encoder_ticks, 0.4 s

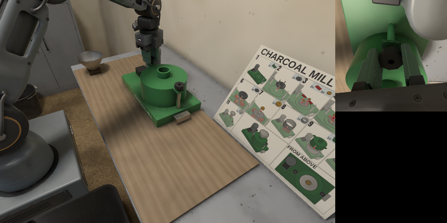R joints -25 36 80 0 64 98, 541 227 166, 0 0 -100, 96 29 0, 31. Torso joints 474. Base. Camera 243 -420 521, 37 64 -67, 87 -50 1
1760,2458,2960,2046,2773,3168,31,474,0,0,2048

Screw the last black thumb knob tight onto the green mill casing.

1760,2457,2963,2046,2771,3811,0,474,0,0,2048
